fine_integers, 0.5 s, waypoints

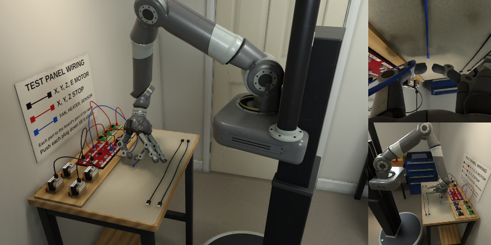R 500 142 37, -12 51 -85, -99 -4 12, 10, tips 0 -18 158, 30 125 157, 0 15 160, -30 124 157. Base. Camera -155 898 694, 43 -78 -45, -88 -48 -1
49957,14224,3695,-19692,19555,6665,1020,0,-1817,15802,3034,12470,15697,0,1533,16026,-3034,12429,15669,0,0,0

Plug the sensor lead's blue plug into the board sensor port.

49921,14094,691,-19789,19560,6613,546,0,-1559,15803,3034,12399,15726,0,1364,16025,-3034,12489,15585,69,4,0
